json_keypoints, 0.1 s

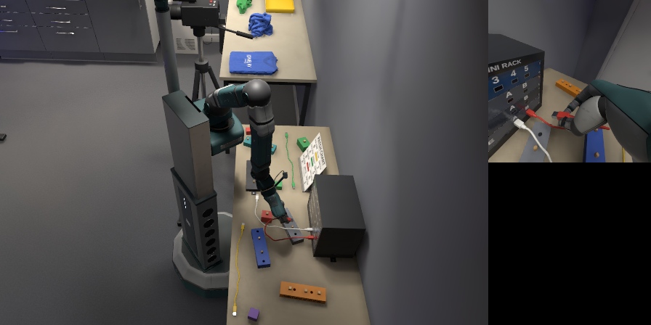R 96 -474 154, 38 -25 -89, -50 -86 3, 1, tips 16 35 124, 16 57 125, 7 45 63. Base. Camera -560 -1088 1423, 39 56 -73, 83 -56 2
{"arm": {"points": [49.6, -444.3, 260.9, 100.9, -465.4, 154.0, 90.4, -483.5, 154.6], "thumb": [15.9, 34.8, 123.6], "index": [16.3, 57.0, 125.3], "middle": [6.7, 44.6, 62.8]}, "base": [0.0, 0.0, 0.000]}

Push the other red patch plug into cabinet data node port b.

{"arm": {"points": [46.8, -441.0, 237.0, 111.5, -481.6, 144.0, 99.1, -497.3, 144.3], "thumb": [19.4, 63.8, 110.6], "index": [21.9, 26.6, 109.4], "middle": [6.6, 44.7, 62.8]}, "base": [0.3, 0.0, 0.000]}
